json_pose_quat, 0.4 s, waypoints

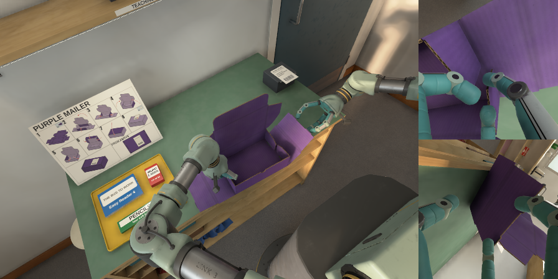R 478 -260 908, 7 89 -45, 3 45 89, 79, tips 0 -50 147, 40 23 147, -40 23 147. L 513 136 867, 1 -17 -98, -2 98 -17, 9, tips 0 0 147, 16 -10 108, -16 -9 108. Base. Camera 158 291 1670, 54 -21 -82, -53 -84 -13
{"right": {"position": [0.478, -0.260, 0.908], "rotation": [0.020, 0.031, 0.851, 0.523], "gripper": 0.079, "thumb": [0.000, -0.050, 0.147], "index": [0.040, 0.023, 0.147], "middle": [-0.040, 0.023, 0.147]}, "left": {"position": [0.513, 0.136, 0.867], "rotation": [0.002, -0.008, 0.996, -0.087], "gripper": 0.009, "thumb": [0.000, 0.000, 0.147], "index": [0.016, -0.010, 0.108], "middle": [-0.016, -0.009, 0.108]}, "base": [0.000, 0.000, 0.000]}

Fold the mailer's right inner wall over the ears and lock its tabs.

{"right": {"position": [0.487, -0.201, 0.910], "rotation": [0.022, 0.033, 0.826, 0.562], "gripper": 0.064, "thumb": [0.000, -0.041, 0.146], "index": [0.031, 0.018, 0.145], "middle": [-0.031, 0.018, 0.146]}, "left": {"position": [0.513, 0.136, 0.856], "rotation": [0.000, -0.007, 0.997, -0.079], "gripper": 0.011, "thumb": [0.000, -0.002, 0.146], "index": [0.019, -0.009, 0.112], "middle": [-0.017, -0.009, 0.110]}}
